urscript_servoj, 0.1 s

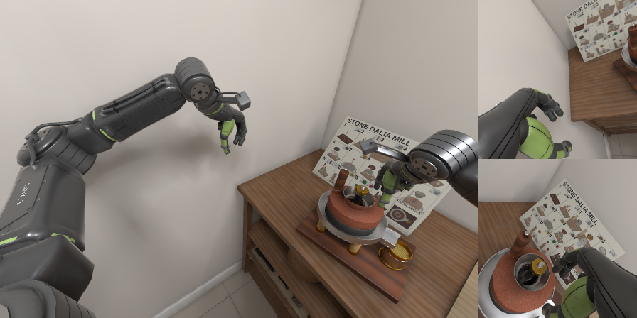R joints 83 30 -72 90 52 -84 58, 601 -122 243, 1 0 -100, 100 -4 1, 51, tips 14 14 124, 24 80 125, 6 79 125, -10 40 65, -21 39 58. L joints 93 61 -69 105 75 -84 38, 516 279 327, -1 0 -100, -100 10 1, 40, tips 15 -19 125, 24 -74 125, 6 -74 125, -10 -40 66, -22 -39 59. Torso joints 456. Base. Head 28 36. Camera 102 41 621, 72 38 -58, 47 -89 0
servoj([1.4568, 0.5276, -1.2581, 1.5636, 0.9090, -1.4746, 1.0075]) # right
rq_move(121) # right
set_thumb([0.014, 0.014, 0.124]) # right
set_index([0.024, 0.080, 0.125]) # right
set_middle([0.006, 0.079, 0.125]) # right
set_ring([-0.010, 0.040, 0.065]) # right
set_little([-0.021, 0.039, 0.058]) # right
servoj([1.6242, 1.0560, -1.2049, 1.8390, 1.3038, -1.4603, 0.6574]) # left
rq_move(149) # left
set_thumb([0.015, -0.019, 0.125]) # left
set_index([0.024, -0.074, 0.125]) # left
set_middle([0.006, -0.074, 0.125]) # left
set_ring([-0.010, -0.040, 0.066]) # left
set_little([-0.022, -0.039, 0.059]) # left
set_torso([0.456])
set_base([0.000, 0.000, 0.0000])
set_head([0.4840, 0.6209])

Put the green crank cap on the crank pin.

servoj([1.4585, 0.5472, -1.2805, 1.6153, 0.9157, -1.4809, 1.0467]) # right
rq_move(120) # right
set_thumb([0.015, 0.014, 0.124]) # right
set_middle([0.007, 0.080, 0.125]) # right
servoj([1.6264, 1.0544, -1.2042, 1.8344, 1.3050, -1.4622, 0.6547]) # left
set_thumb([0.015, -0.019, 0.124]) # left
set_little([-0.021, -0.039, 0.059]) # left
set_torso([0.455])
set_base([0.000, 0.000, 0.0004])
